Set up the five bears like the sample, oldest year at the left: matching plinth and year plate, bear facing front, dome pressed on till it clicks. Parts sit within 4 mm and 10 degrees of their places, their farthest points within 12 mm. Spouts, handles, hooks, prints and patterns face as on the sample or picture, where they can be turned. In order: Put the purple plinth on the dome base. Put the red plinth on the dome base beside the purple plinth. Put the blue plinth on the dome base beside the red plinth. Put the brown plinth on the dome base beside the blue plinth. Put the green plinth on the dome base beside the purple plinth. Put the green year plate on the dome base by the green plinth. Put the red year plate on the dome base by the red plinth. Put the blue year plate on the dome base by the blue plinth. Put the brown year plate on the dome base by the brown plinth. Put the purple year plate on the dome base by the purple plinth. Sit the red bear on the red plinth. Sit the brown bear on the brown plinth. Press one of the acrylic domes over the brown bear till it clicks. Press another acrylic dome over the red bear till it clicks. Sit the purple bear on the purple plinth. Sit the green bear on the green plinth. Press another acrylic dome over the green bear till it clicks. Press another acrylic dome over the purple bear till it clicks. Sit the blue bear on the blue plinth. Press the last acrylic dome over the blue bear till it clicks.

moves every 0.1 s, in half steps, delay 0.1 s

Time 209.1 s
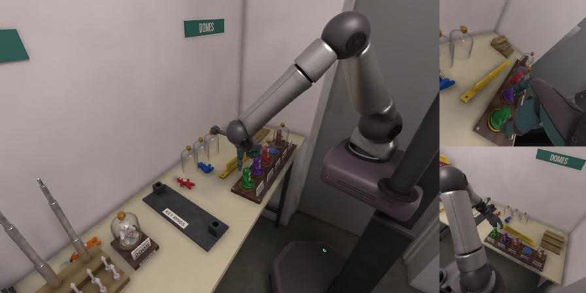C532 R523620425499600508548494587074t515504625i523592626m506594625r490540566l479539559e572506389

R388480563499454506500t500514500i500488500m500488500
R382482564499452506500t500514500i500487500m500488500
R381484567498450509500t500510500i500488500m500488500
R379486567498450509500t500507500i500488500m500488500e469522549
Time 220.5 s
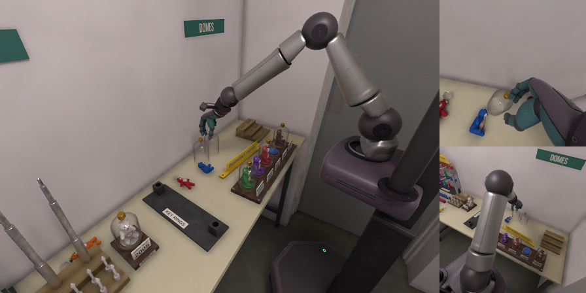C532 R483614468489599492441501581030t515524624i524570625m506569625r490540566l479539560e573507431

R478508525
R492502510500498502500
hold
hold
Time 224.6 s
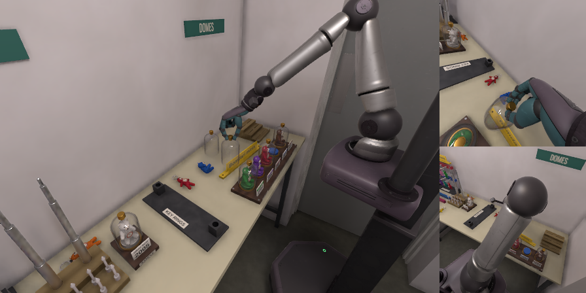C532 R511602441496599487403499523015t515530624i524560626m506561625r490541561l478540555e608495445

hold
hold
R504480499
R506460499
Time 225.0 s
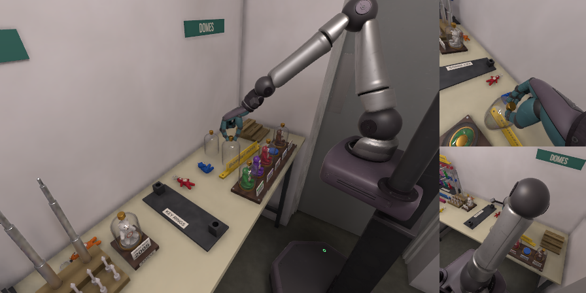C532 R511602440497599486403500522015t515530624i524560626m506561625r490541561l478540555e609495446

R518438500
R537428503
R564438504
R585460506e595484487
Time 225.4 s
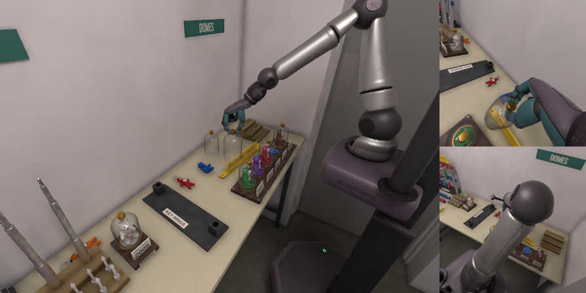C532 R514593441496599486403500522015t515530624i524560626m506561625r490541561l478540555e615494446

R597486505500500502500e595490487
R601504506
R603520504
R599532505
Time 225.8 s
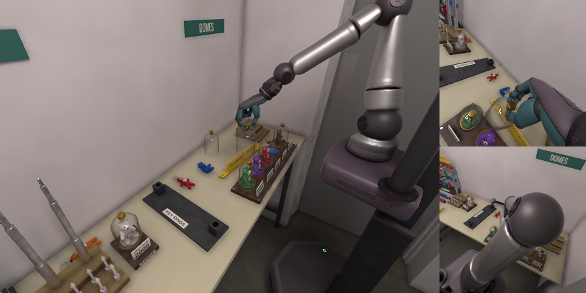C532 R529591442495599486403498523015t515530624i524560626m506561625r490541561l478540555e630491443

R584550504
R564568502
R539588500
R518600500
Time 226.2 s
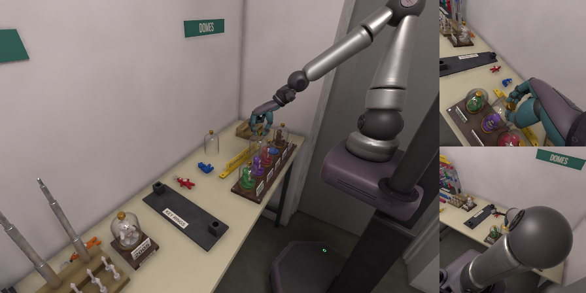C532 R541599442495599486403498523015t515530624i524560626m506561625r490541561l478540555e639492443

R508598498
R504586499
R504564499
R504546501
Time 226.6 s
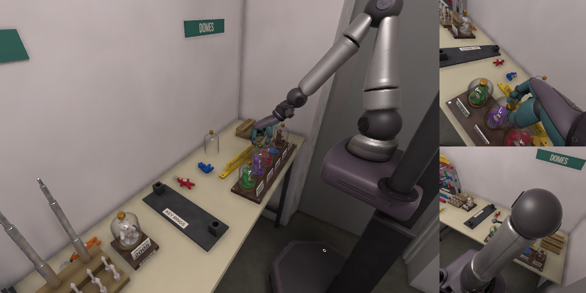C532 R542615442495599486403499522015t515530624i524560626m506561625r490541561l478540555e625492445

R504534501
R502532500
R502532500
R504534499
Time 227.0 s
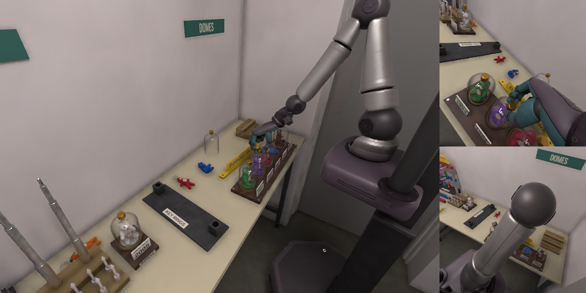C532 R542620442495599486403498522015t515530624i524559626m506560624r490541561l478540555e617494446

R506532499
R506530499
hold
hold
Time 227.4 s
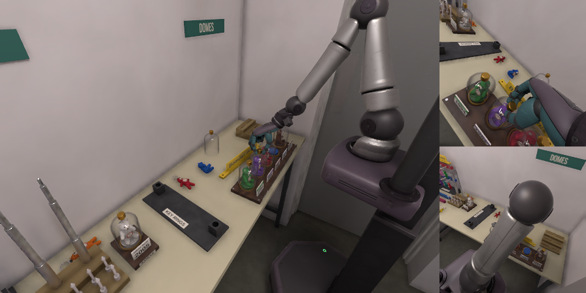C532 R542621442495599487403498522015t515529624i523559626m506560623r490541561l478540555e614494446

R506522499
R506512499
R506502499
R506494499498500500500
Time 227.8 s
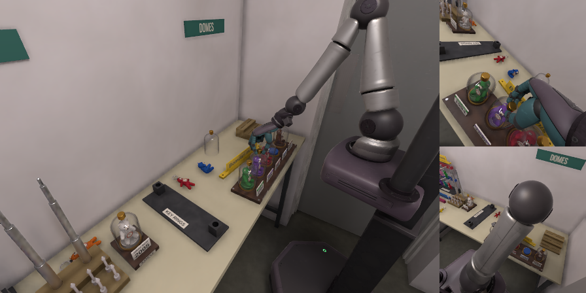C532 R542621442495599487403498522015t516529624i523559626m506560623r490541561l478540555e615494445

R506486499
R504480499
R504482499
hold
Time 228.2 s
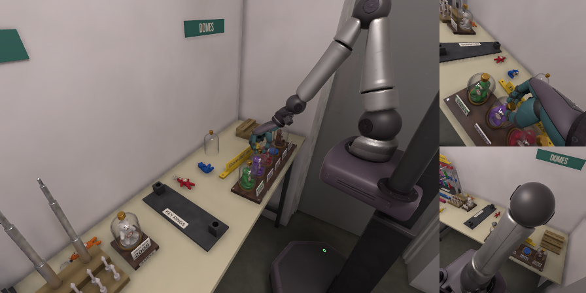C532 R542619442495599486403498522015t516530624i524560626m506562626r490541561l478540555e617493446

Rt500505499i500496498m500496498
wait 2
Rt500502500i499498500m500498500
Rt500501500i499500501m500500501
Rt500498500i500503500m500503500
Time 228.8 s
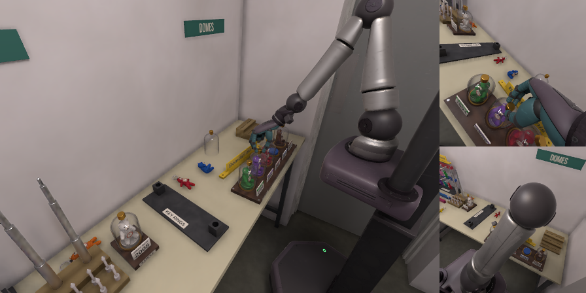C532 R543618442495599486403498522015t515530624i524560626m506562626r490541561l478540555e619493445

Rt500496500i500504500m500504500
R502498500t500493499i500510499m500508499r500500501l500500501
Rt500496500i500508500m500506500r500500502l500500502
Ri500505500
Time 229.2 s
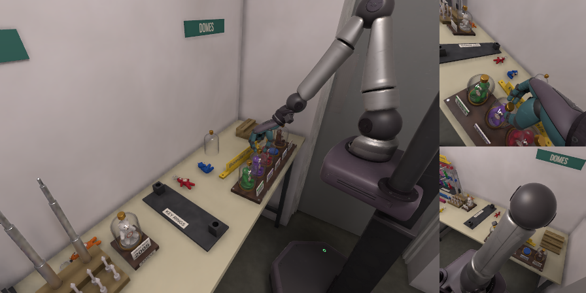C532 R543618442495599486403498522027t515525624i524567626m506568626r490541561l478540555e619493445

Rr500500502l500500502
R502492500r500500502
R502480500i500499500r500500502
R502468500r500500502l501500501
R502464500
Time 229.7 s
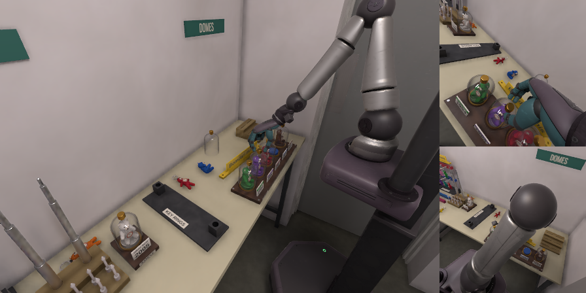C532 R542617442495599486403498522030t515525624i524570626m506570626r490541564l478540558e620493445

R504468499
Rl500499501
R502490500
hold
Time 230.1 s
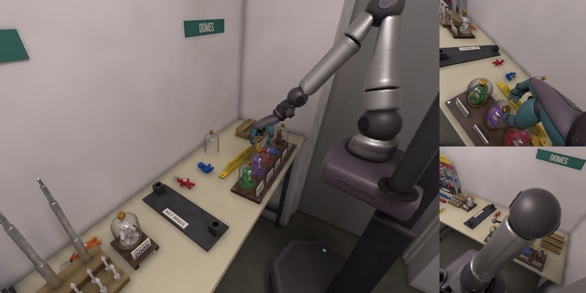C532 R543612442495599487403498522030t515525624i524569626m506570626r490541565l478540559e626492444

hold
hold
hold
Rt499496501i499506501m500496497
Rt499485502i497518502m499483486
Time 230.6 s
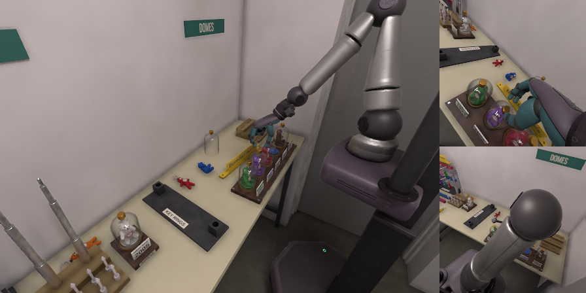C532 R542612442495599486403498522030t515524625i524570626m506569625r490541566l478539559e627492444

Rt500473501i495529500m499476469
Rt500469498i493529497m500479460
Rt501477496i494519496m501492468
Rm501500481
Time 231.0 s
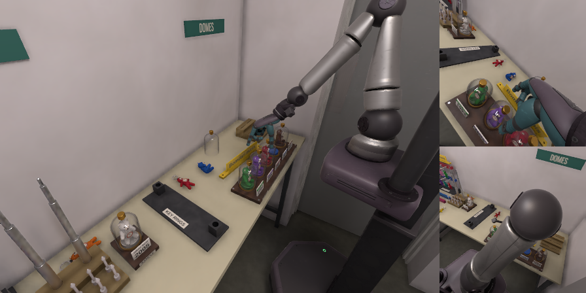C532 R542612442495599486403498522062t515495625i518601625m505544588r490541566l478539559e627492444

Rm501500491
hold
Rm500499498
hold
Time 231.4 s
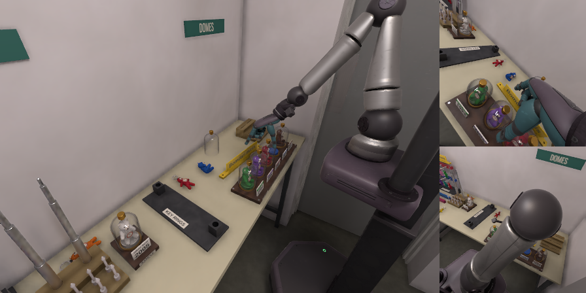C532 R542612442495599486403498522072t515488623i515605624m506544575r490541566l478539559e627492444

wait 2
R494484501502496500500t500514502i500493502
R482474504504492499500t500518502i500489502
R455476509508480498500t500516501i500489501
R427490514512470500500t500512500i500488500
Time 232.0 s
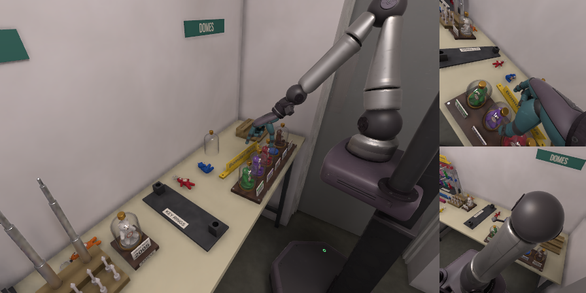C532 R541610443496599487402498520054t515501625i515596626m506544575r490541566l478539559e628492445

R405512517516460499500t499513500i499490500
R394528519518456498500t499513500i499489500
R392542520520454500500t500506500i500489500
R392552520521454502500t500503500i500490500e411588585
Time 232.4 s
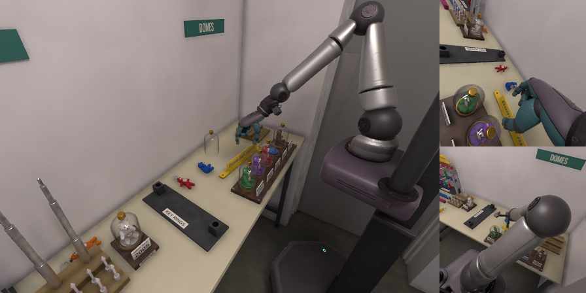C532 R526611446499600495400499499032t515516625i515583626m506544575r490541566l478539559e621499456

R392558522521454504500t500502500i500495500e413602585
R392564522521454504500i500496500e416614582
R392566522522454506500t501500500i500496500l501500500e421626575
R394570521520454506500t501506499i501490499m500500498r500500499l501500499e425636566
